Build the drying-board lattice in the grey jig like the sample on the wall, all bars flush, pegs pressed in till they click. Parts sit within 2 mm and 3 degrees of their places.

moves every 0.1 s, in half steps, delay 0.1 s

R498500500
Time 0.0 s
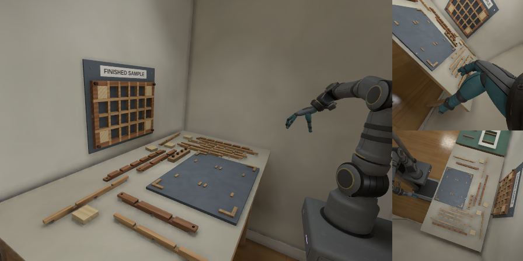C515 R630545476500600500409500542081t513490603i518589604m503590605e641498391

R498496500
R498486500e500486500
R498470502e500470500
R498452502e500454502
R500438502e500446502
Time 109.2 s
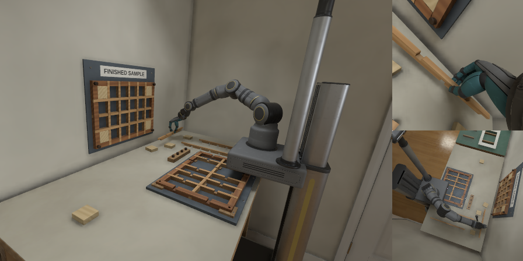C515 R471589568500600500410500544007t513529604i520549606m506549605e556508525

R550490410500550498500
R546494411500552500500
R542494413500552500500
R536492414500552500500
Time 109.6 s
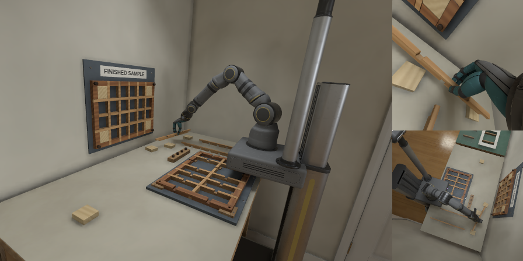C515 R479588553501600500425501566007t513529604i520549606m506549605e548490506

R533492417500552500500
R528494415502552500500
R526496415502552500500
R522496416502552500500
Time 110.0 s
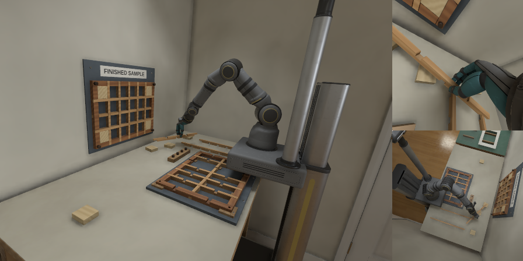C515 R484587539500600499447501585007t513529604i520549606m506549605e541485481

R519498419502552500500
R517498419502550498500e500516403
R515500421502550498500
R511500422502550498500
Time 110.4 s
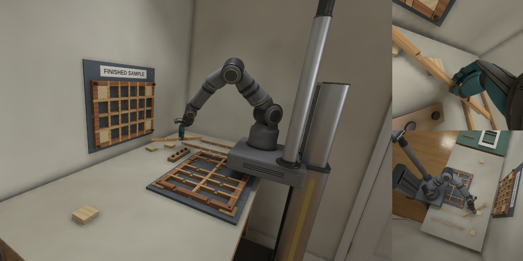C515 R488587526499600500474500596007t513529604i520549606m506549605e539487462

R509500424500550498500
R505500424500550498500
R504500427500550498500
R502500427500550498500
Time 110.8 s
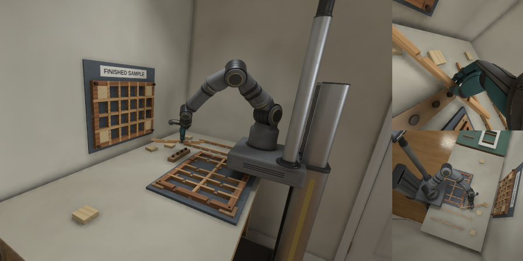C515 R489587513500600500502500600007t513529604i520549606m506549605e540490451

R500500429500550500500
R496500430500550500500
R492500432500552500500
R491500439500548498500
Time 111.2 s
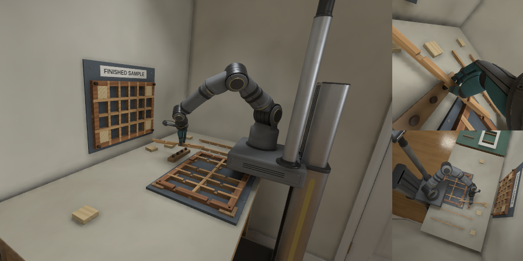C515 R489587502500600500530500596007t513529604i520549606m506549605e540493445

R491500449498542498500
R493500463498530498500
hold
hold
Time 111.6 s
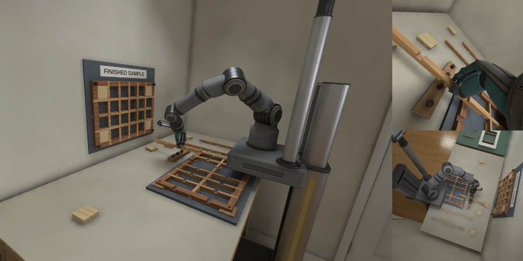C515 R487587493501600500550500587007t513529604i520549606m506549605e538498444

R500498498500502500500
hold
hold
R500500502
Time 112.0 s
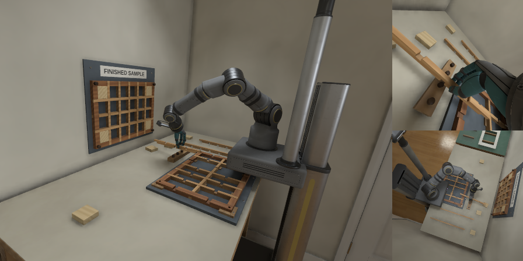C515 R487587493501600500552500586007t513529604i520549606m506549605e537498444

B493501500
B482502500
B469504500
B457506500
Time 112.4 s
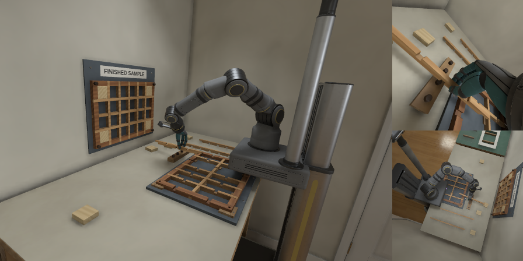C515 R491587490501600500552500586007t513529604i520549606m506549605e540498442

B447507501
B440508501
B436508500
B435509500
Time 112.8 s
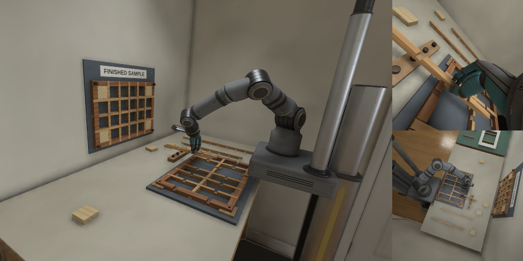C515 R510587477501600500551500586007t513529604i520549606m506549605e558498430

B437508501
B442508501
B450507500
Rt501516494i499491496m499494498 B460505500
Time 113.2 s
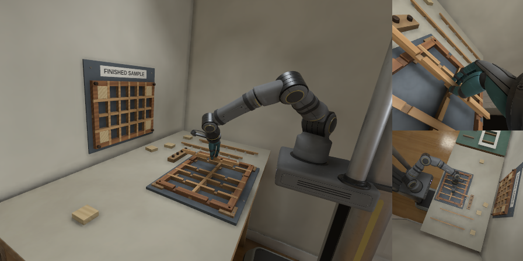C515 R532587463500600500551500586007t513529604i520549606m506549605e580498416

B472503500
B485502500
hold
hold
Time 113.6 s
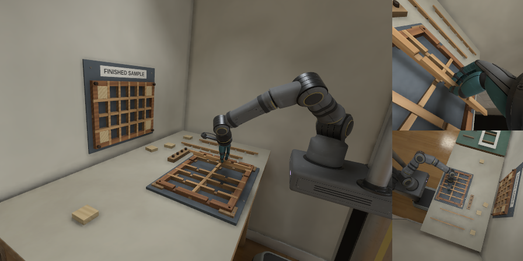C515 R541587458500600500551500586007t512529604i520548605m505549605e591499409

hold
hold
hold
hold
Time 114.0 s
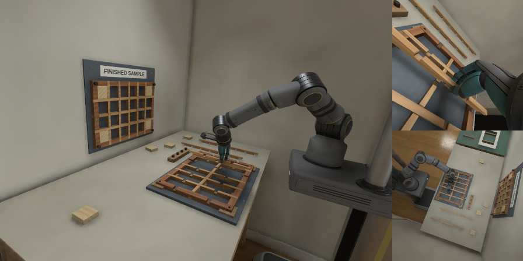C515 R541587458501600500551500586007t512529604i521548605m505550605e591498409

R501516504
R501530504500500502500
R501530504
hold
hold
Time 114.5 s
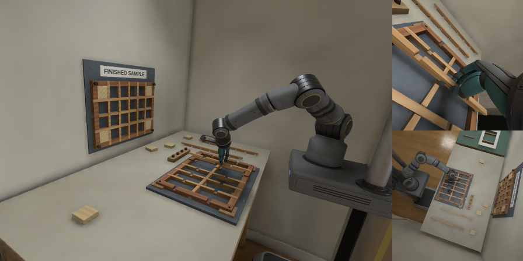C515 R540590458500600500551500586007t512529604i521548605m505550605e590500409

hold
hold
R500500502t503515494i498491497m500493496
hold
hold
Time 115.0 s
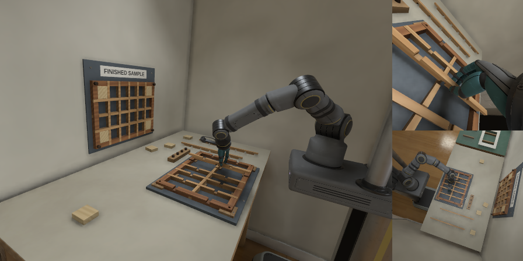C515 R540591458500600500551500586007t512529604i521548605m505549605e590501409

hold
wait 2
R503498504
hold
hold
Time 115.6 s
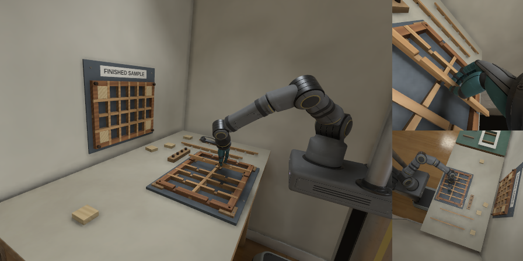C515 R541591458500600500551500586007t513529604i521548605m506549605e590501409

R500500502
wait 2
R500498502501506496500
R498500502505510493500
R498510502503510490500
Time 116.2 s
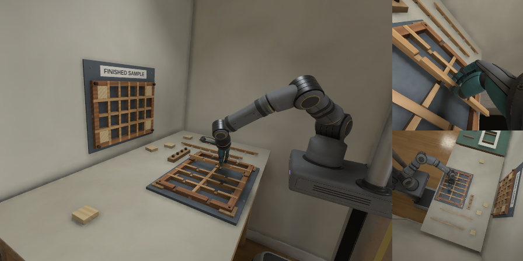C515 R541591458501600501553499585007t513529604i521548605m506549605e589501409

R498522502499506490500
R498524502497502492500
R498520502497498494500
R500512502497488496500
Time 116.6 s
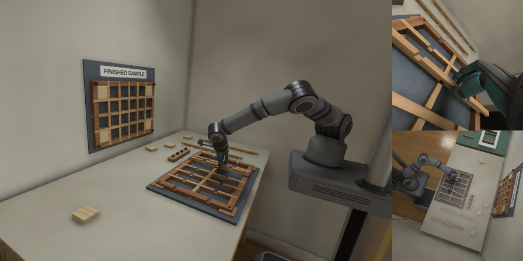C515 R540594458506600501555496583007t513529604i521548605m506549605e587505410

R500506502500478498500
R500502502500468500500
R500500500500466500500
R502504502500482502500t503516494m499493497
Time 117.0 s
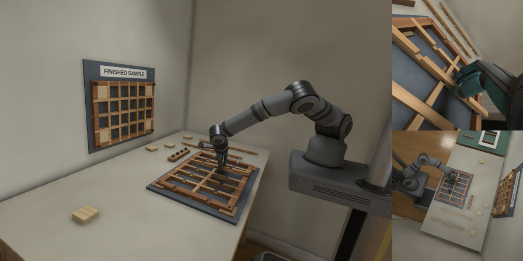C515 R540595459507600501545496589007t513529604i521548606m506549605e587505409

R502508500501500504500
R502512502503512508500
R502512502503516510500
R502512502503514510500
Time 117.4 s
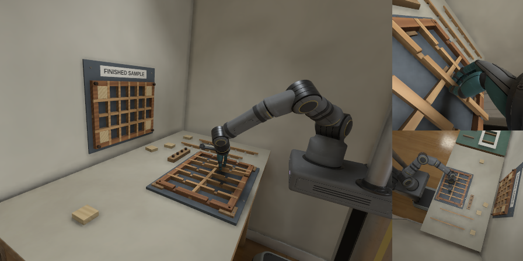C515 R540597458505600502543496590007t514529604i521549606m505549605e588505408

R502512502503510510500
R502510502503506506500
hold
hold
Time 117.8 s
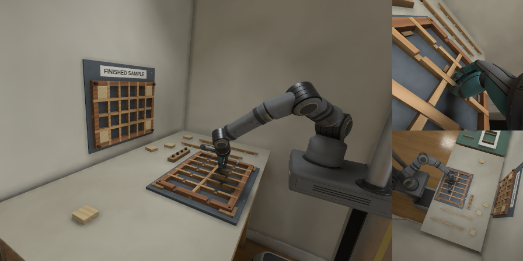C515 R541599458500600504548496587007t513529604i521548606m505549605e588506407

hold
R500500502t503515495i497490496m500494497
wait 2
R500502502t501508498i500495498m500497499
R500504502500502502500t500501500i501500500m499500500
Rt500499500i501501500m500501500
R500500500t500499500i500502500m500502500
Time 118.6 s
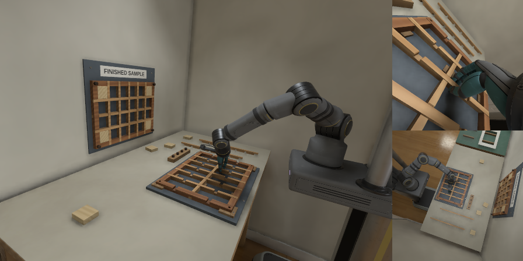C515 R541599458500600504549496587008t513528604i520548605m505549605e588506407

Rt500498500i500502500m500502500
R500490502t501498500i500503500m500503500
R499470510t501497500i500503500m500503500
R499452524500498500500t500499500i500504500m500502500
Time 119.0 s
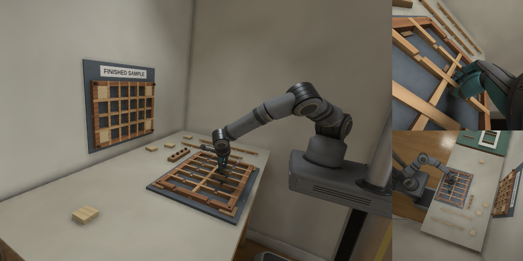C515 R540599458499600505549496587013t513526604i520551606m505552605e588506407

R499448561t500496500i500506500m500505500
R496458600498498500500
R496474632498498498500
R494488644496496499500t500498500
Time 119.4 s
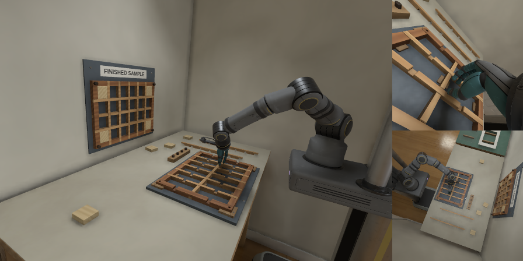C515 R540591466499600504549497587022t513522605i520557606m505557605e588502410

R495494648
R495498648498496500500
R495498648498496502500
R495500648498496502500
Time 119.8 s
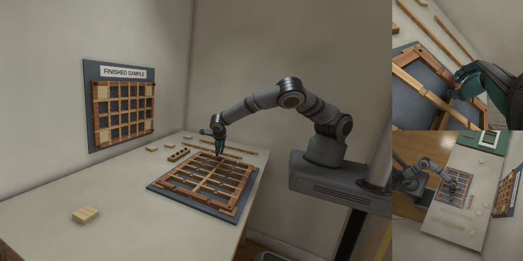C515 R539590489500600502547498588025t513521604i520558606m505558605e583503423

R495502648498496500500
R494508644498496500500
R496512626
R496516600498498502500
